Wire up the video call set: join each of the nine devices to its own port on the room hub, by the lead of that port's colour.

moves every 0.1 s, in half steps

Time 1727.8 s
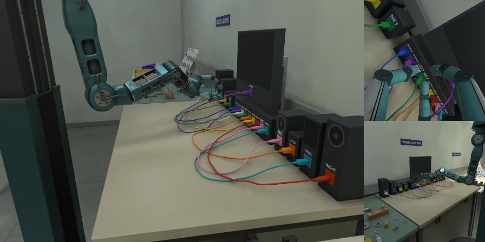C517 R537556521592530524536452420027t500478652i519511653m481511652e433544464

R533546521503510492500
R535548520503512492500
R532544520503512492500
R526536516502508495500
R520526512503506496500
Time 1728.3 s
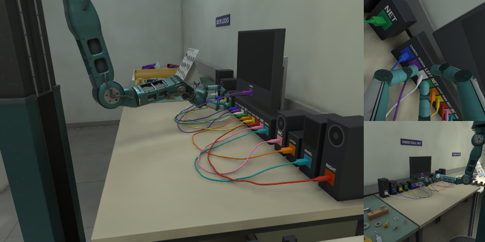C517 R546567526596523515525451416027t500478652i519511653m481511652e438543468

R510516506
hold
hold
hold
hold
R506516499499500498500
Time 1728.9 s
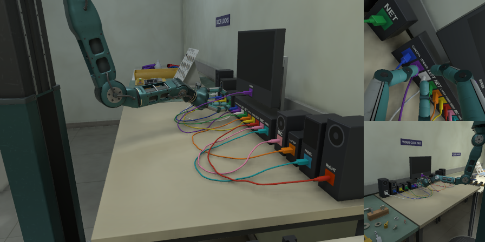C517 R547568527596522514524452416027t500478652i519511653m481511652e440543469

R511530499500500496500
R511536499501500493500
R509534500
R507530501500500496500
R505524502
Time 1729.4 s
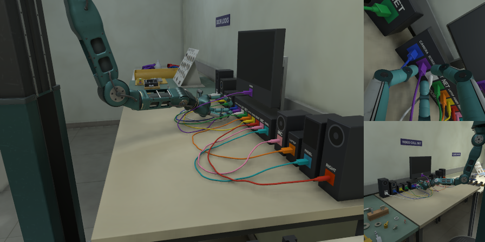C517 R550576527597518514521451415027t500478652i519511653m481511652e442542471

R503516501
R500508500500500500500
hold
hold
R500506500t500502500i497499500m502499500
R502508499t500505500i496497500m504498500
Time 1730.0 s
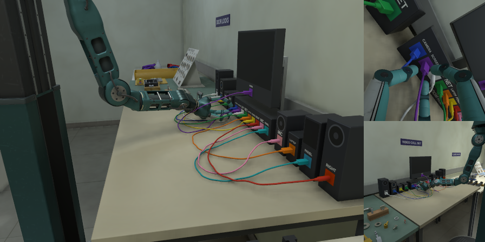C517 R550577527597517514521451415026t500479652i519511653m482510652e443542471

Ri495497500m504498500
R502504499t500504500i495497500m504498500
Rt500504500i495497500m504498500
Rt500504500i495497500m504498500
Rt500504500m504498500
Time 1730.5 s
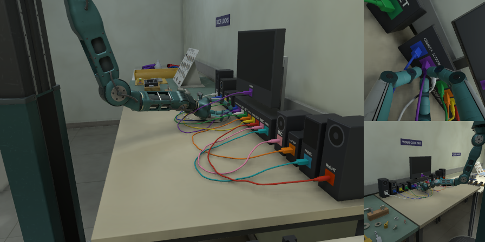C517 R550578527597518514521451415011t500486652i511507653m488507652e443542471

Rt500502499i496498498m503498498
R503502501t500511494i485491490m515492491
Rt500501500i497499499m502499499
R504502500t500504498i493496496m507496496
R505500502t500501500i495497498m505497498
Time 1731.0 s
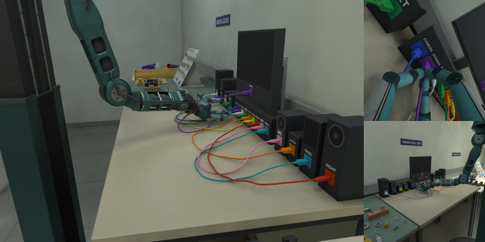C517 R550578527597517514521451415002t500491651i507504651m491505651e443542471

R508500503
hold
R510502502t500502499
R512502501
R512500501
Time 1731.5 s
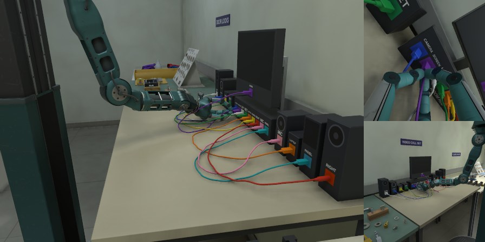C517 R551578527597518514521451416001t500491651i507504651m491505651e444542472

R513500503
hold
R512502501
hold
hold
R513502500
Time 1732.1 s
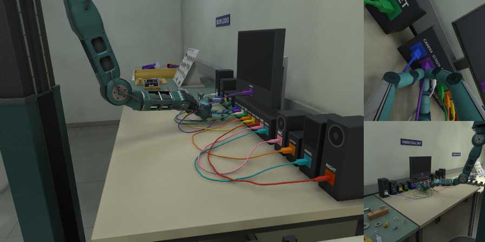C517 R551578527597517515521451416001t500491651i507504651m491505651e444542472

hold
R516500501
hold
R519500502
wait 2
Rt500503499i494497497m506496497
Rt500502499i495497498m505497498
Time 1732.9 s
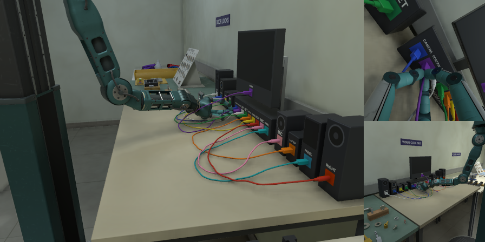C517 R551578527597518515522451416001t500491651i506504650m491505651e445542472

Rt500503499i494497497m507496497
Rt500504498i493496496
R512502501t500505498i492495496m509495496
R506502499i491495495m510494495
R501502497t500504499i493496497m508496497
R496502497t500502499i496497498m505497498
R497502499
